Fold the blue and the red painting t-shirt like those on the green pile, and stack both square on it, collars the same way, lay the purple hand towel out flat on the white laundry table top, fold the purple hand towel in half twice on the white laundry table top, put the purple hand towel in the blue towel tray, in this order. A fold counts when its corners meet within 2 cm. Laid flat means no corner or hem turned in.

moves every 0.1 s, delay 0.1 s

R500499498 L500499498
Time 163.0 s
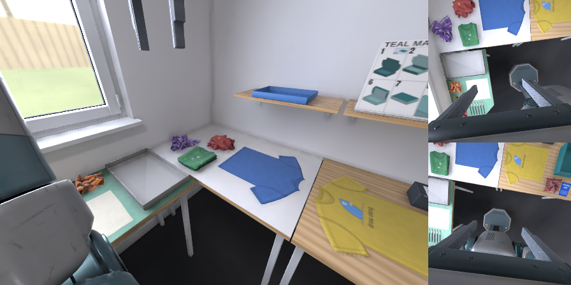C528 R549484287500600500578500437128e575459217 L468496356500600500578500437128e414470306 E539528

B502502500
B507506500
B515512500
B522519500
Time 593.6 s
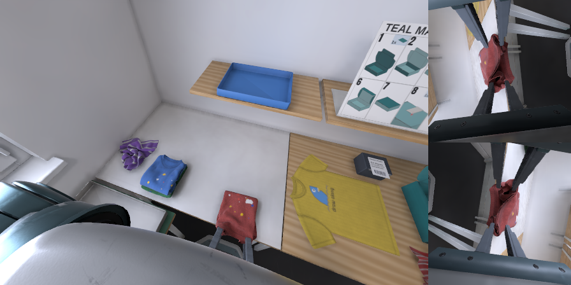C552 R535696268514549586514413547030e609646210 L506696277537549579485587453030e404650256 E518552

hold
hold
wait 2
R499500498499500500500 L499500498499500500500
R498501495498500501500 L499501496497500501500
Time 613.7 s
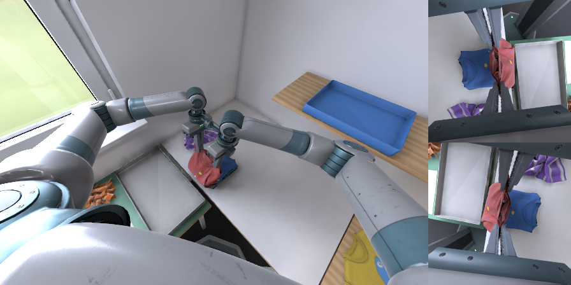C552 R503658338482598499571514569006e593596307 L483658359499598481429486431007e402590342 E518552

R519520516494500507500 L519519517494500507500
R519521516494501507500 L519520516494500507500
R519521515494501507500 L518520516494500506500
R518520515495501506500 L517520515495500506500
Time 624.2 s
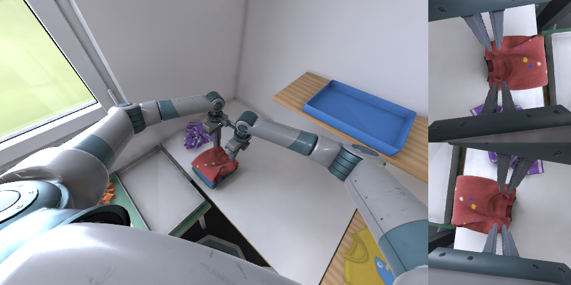C552 R522674357489599506571504570004e598598304 L503674377505599489429496430003e423596347 E518552

R495520493 L494519493
R498518496502500499500 L498517495
R500515498 L500515498
R501513498 L500514498
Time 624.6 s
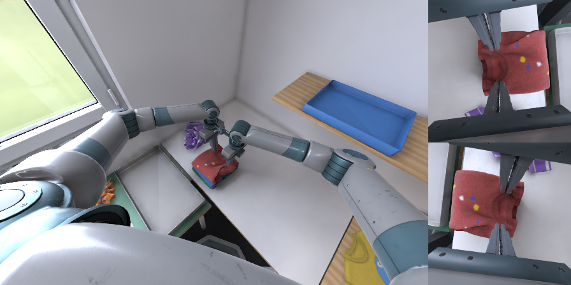C552 R520681355492599508571500570004e596602303 L500681375508599491429500430004e419599344 E518552

R500511498 L500511499
R500509499 L500509499
R500506499
hold
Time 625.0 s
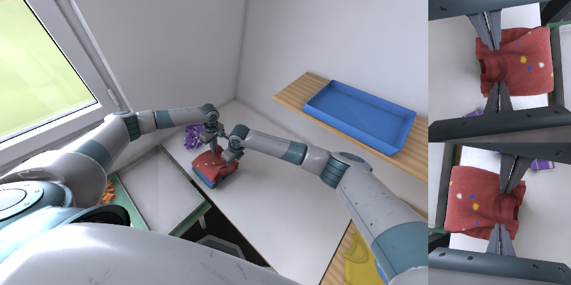C552 R519685355492599509571500570004e595604302 L500685375508599491429500430004e420601343 E518552

hold
hold
hold
R502499500 L501500499
R503499501 L503500500500500499500
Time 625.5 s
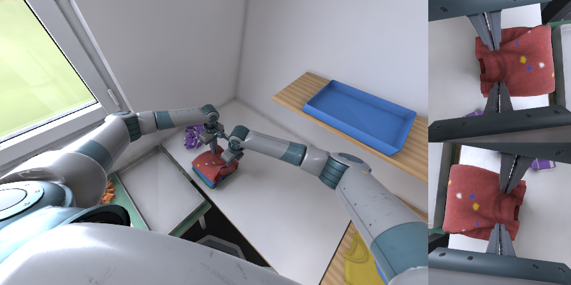C552 R519686355492599509571500570004e594604302 L500686375508599491429500430004e420602343 E518552

R505499502 L505500502
R506499504 L506500503
R506500505 L507500504
R506500505 L507500505
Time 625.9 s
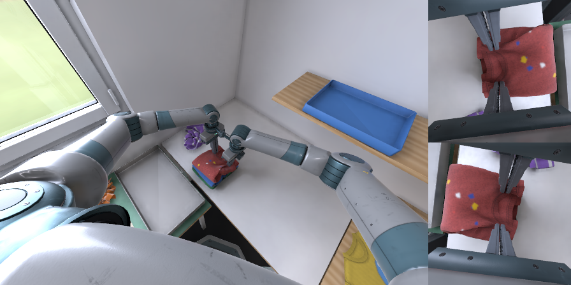C552 R521686356492599509571500570004e595604302 L501686376509599491429500430004e421602343 E518552

R506500504 L506499504
R505499503 L504499503
hold
hold
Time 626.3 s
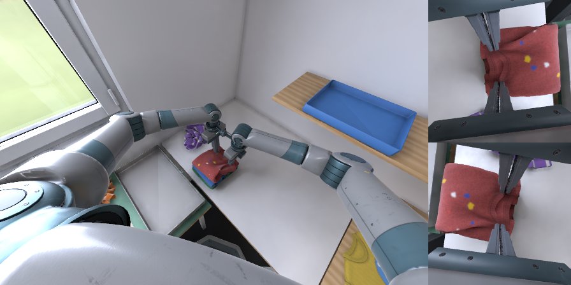C552 R523686358492599509571500570004e595604301 L503686377509599491429500430004e423602344 E518552

L501499499
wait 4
R501499499 L501499499
R501499500 L502499500
R503499501 L503499501
R503499502 L504499502
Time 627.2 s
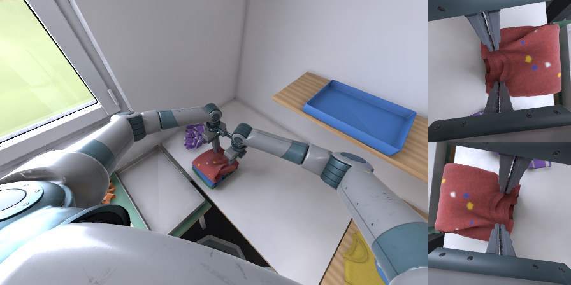C552 R523686358492599509571500570004e595604302 L503687377509599491429500430004e424602344 E518552

R504499503 L504499503
R505499503 L505499504
R505499504 L505499505
R506500504500501500500 L505499505
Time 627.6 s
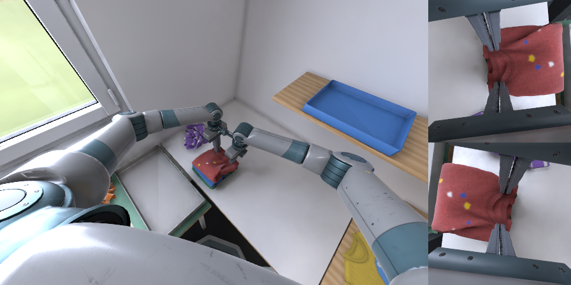C552 R524686359492599509571500570004e596603302 L505687379509599491429500430004e425602344 E518552

R505500504 L505499504
R504500503 L504499503
R503499502 L504499502
R502499501
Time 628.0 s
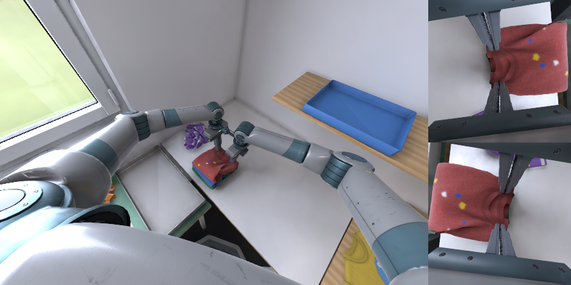C552 R525687361492599509572500570004e596603302 L506687381509599491429500430004e427602345 E518552

L502499500
hold
R501499499
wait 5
R499495500500500501506 L500495499501500500506
